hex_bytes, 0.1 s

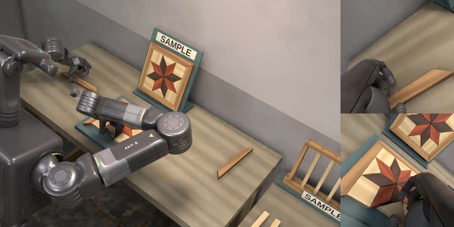R -112 1028 1024, 1 100 0, 66 0 75, 17, tips 17 24 107, 17 68 108, 6 44 63, -10 43 56, -22 42 51. L -278 1051 1331, 3 100 -2, -57 0 -82, 21, tips 17 -21 107, 17 -72 108, 7 -43 74, -10 -40 66, -21 -39 60. Base. Camera 1074, 7 67 74, 99 -10 0

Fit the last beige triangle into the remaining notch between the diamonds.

80A7FB806800800800FA8800800800800800800800800800800800800800800800800800800800800800C62800800800800800800800800800800800800800800800800800800
